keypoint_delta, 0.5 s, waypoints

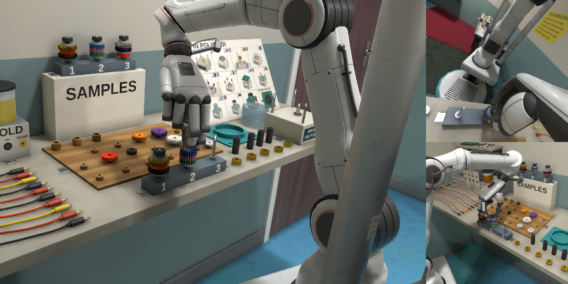R -20 367 950, -1 100 0, 34 0 -94, 24, tips 21 43 177, 34 88 178, 9 90 178, -14 61 80, -31 59 72. Base. Camera 463, 4 36 93, 100 -10 0

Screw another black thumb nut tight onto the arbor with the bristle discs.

R497501499469500469538500532t500496499i500504500m500502500r500497509l501497509 B500500500
